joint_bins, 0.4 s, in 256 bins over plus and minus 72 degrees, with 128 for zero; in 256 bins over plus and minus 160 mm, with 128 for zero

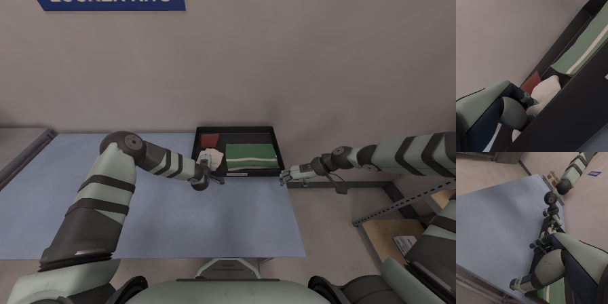R joints 143 36 -7 113 -14 -32 -101, 416 -255 929, 0 0 -100, 17 99 0, 66, tips 12 0 104, 18 79 106, 3 79 105, -10 79 102. L joints 99 10 36 98 28 62 -10, 586 95 834, 47 1 -88, -88 0 -47, 3, tips 5 -25 104, 18 -39 104, 1 -42 107, -11 -39 103. Torso joints 739. Base. Head 0 50. Camera 131 -2 1467, 64 0 -77, 0 -100 0

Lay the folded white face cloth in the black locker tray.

128 128 128 128 128 128 128 210 128 128 128 128 128 128 128 128 128 128 128 128 129 128 129 129 129 129 128 0 128 128 128 128 128 128 128 128 128 128 128 128 128 128 128 128 128 128
